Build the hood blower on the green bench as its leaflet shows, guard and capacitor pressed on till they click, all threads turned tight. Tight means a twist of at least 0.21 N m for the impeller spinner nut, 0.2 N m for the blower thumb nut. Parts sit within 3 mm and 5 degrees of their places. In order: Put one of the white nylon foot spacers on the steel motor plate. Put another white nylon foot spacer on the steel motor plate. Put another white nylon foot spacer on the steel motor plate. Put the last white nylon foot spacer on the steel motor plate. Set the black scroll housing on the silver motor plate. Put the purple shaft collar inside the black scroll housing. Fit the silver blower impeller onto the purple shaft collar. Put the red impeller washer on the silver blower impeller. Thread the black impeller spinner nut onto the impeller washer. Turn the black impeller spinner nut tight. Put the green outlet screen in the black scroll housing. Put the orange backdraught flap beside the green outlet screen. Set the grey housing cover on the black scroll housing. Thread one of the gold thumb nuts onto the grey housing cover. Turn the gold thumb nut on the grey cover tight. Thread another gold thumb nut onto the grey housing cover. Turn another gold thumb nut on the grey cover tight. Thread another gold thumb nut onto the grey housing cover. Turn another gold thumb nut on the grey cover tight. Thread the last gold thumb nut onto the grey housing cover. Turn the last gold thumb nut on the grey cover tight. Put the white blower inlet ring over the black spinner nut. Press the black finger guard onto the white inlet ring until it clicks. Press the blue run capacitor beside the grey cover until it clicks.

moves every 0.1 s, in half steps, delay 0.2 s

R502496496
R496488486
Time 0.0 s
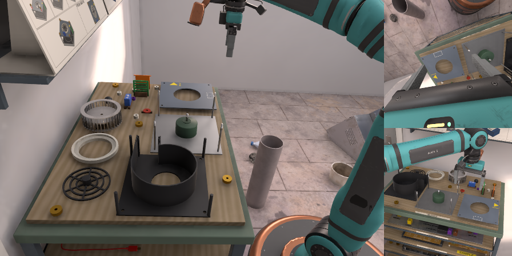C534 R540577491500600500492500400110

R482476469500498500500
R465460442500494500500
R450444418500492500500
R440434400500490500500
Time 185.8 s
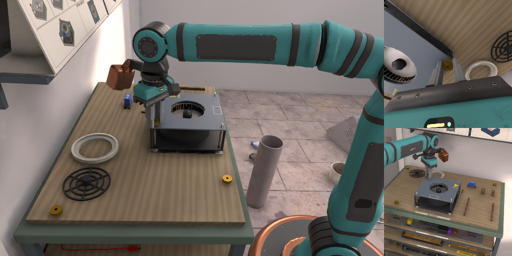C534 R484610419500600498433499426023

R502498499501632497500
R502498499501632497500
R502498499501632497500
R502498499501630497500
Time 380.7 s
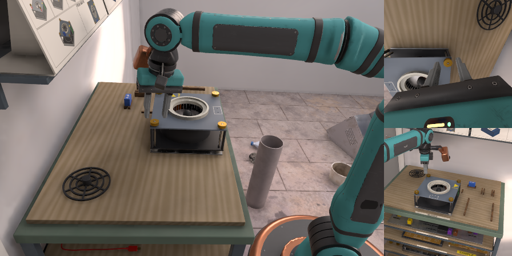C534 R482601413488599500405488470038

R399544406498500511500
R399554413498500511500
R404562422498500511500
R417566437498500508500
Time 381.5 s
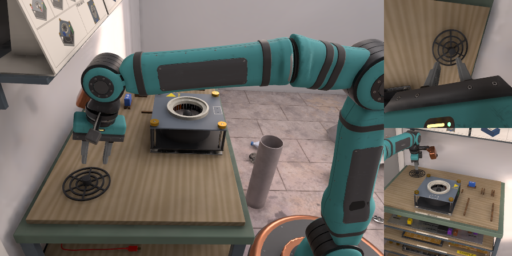C534 R449619384477597499407478470038

hold
hold
hold
hold
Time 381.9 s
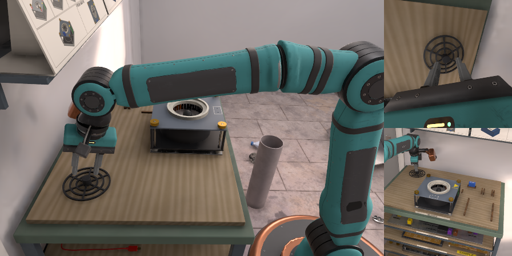C534 R444624382475597499408476470038

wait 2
R501520502501500483500
R501542502502500466500
R498552501502500458500
R498540501501500464500
R503518501500500478500
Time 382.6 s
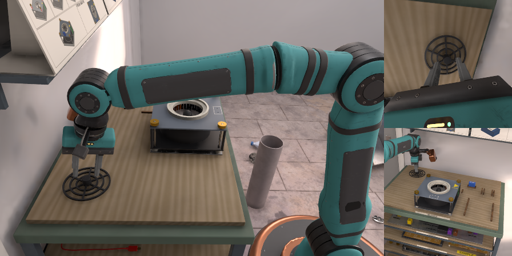C534 R444627382483599499406484470038

R503506501501500490474
hold
hold
hold
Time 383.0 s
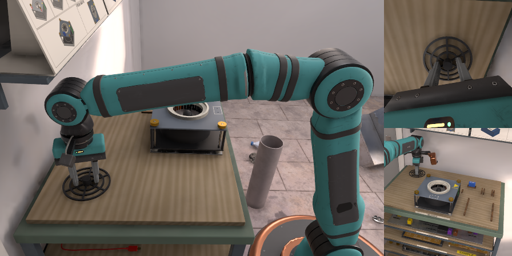C534 R444632382500600500405500470037

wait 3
R509490503
R520478509
R546464520499502503500
R570452531500502507500
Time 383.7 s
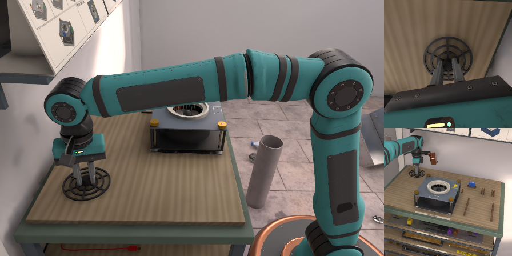C534 R444632382500600500405500470020

R594434542500502507500
R604418547500502507500
R604402550500504504500
R597394551
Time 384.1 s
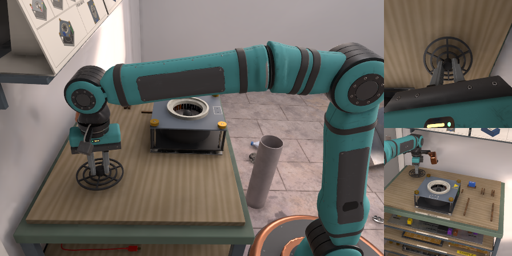C534 R454625387497600500404497471020

R590398561500504500500
R584410574
R583432596501504497500
R584454612500504496500
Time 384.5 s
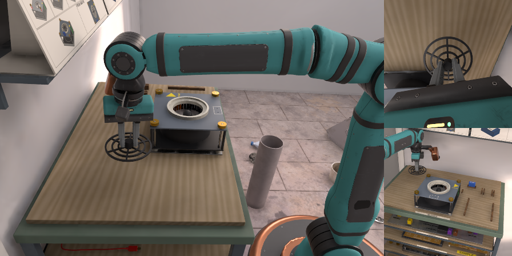C534 R472608396495600500404495473020

R586474623501504494500
R588484624501504494500
R588494624
R587502620502502496500
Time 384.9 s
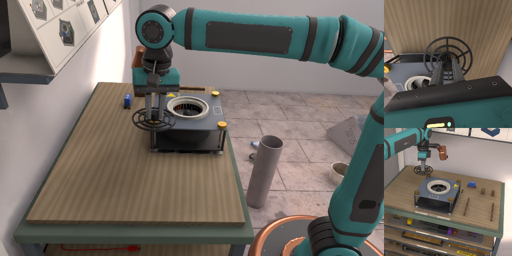C534 R486598414496600499403496475020

R578514609502502496500
R564524592502502496500
R542530566502502496500
R525528543
